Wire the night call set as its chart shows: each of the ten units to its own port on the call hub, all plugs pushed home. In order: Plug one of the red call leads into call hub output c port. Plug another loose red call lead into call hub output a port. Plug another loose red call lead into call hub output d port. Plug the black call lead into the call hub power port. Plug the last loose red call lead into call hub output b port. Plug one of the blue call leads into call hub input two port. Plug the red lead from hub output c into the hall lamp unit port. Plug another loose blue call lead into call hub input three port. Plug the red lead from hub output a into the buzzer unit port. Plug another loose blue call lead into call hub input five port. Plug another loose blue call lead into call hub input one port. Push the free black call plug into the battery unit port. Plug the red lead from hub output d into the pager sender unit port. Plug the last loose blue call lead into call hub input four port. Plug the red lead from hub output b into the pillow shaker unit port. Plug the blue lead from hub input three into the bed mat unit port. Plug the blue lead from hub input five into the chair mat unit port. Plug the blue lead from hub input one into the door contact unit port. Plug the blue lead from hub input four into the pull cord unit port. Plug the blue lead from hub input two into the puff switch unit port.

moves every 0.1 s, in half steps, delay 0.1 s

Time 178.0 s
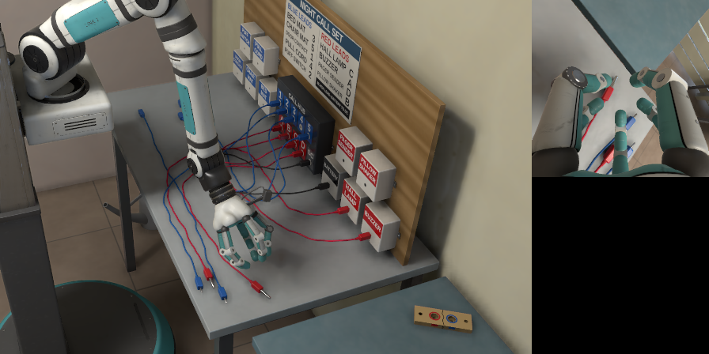C538 R505785537547571447415522453050t500467646i532490647m519527646r481527646l468490647e452644579

R510550487
R502544495
R498534501
R496522502t500501500i498500500m499499500r501499500l502500500
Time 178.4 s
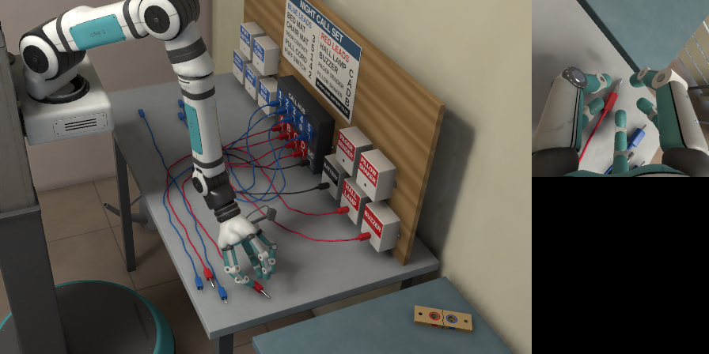C538 R507796534547571447414522453050t500467646i532490647m519527646r481527646l468490647e457653577

R497510503t500505500i495501500m497496500r503496500l505502500
R495506504t500508500i491502500m495494500r505493500l508503500
R495504504t500511500i489503500m494492500r506491500l509504500
R494502502t500511500i488504500m493491500r506490500l510504500
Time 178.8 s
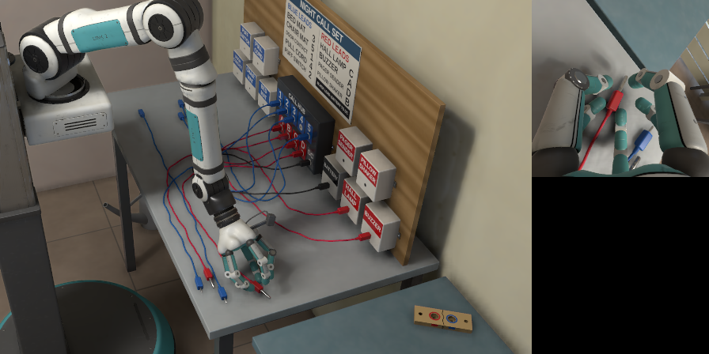C538 R507799535547570447415522453039t500473647i527491647m516523646r485522646l474491646e458655577

R496500502t500504500i496502499m498496500r501497500l503501500
Rt500506496i490504494m494492495r506491494l510504494
Rt500514490i479507484m487482485r513480484l522509484
R498496501t500517488i476508482m485479482r515477481l526510481
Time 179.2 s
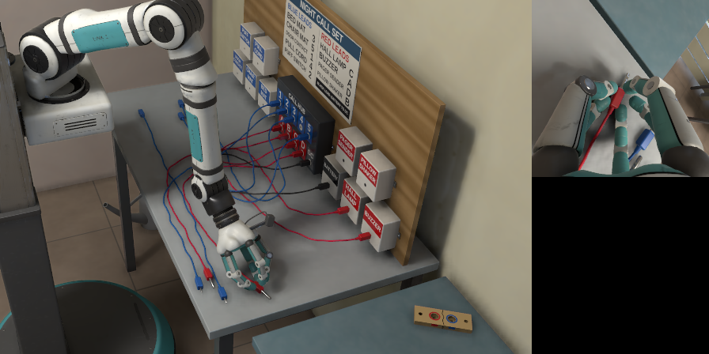C538 R507799535547570447415522453021t500482645i516495644m511515644r490517645l481492645e458655577

R498490501t500517488i476508481m485480481r514474478l527513478
R498482501t500516488i480507483m485480480r513473477l526516476
R496470502t500510493i487504490m489485486r508478484l520514483
R494460502t500506496i492503494m491489490r505482488l516513487
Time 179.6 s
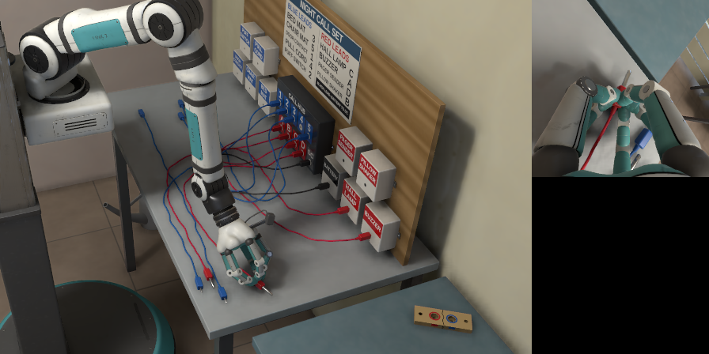C538 R507797535547570447415522453008t500489640i505498637m507508640r497514641l488490642e457652577

R493456505
R492458508t500507496
R493472505498500501500
Rl516514487
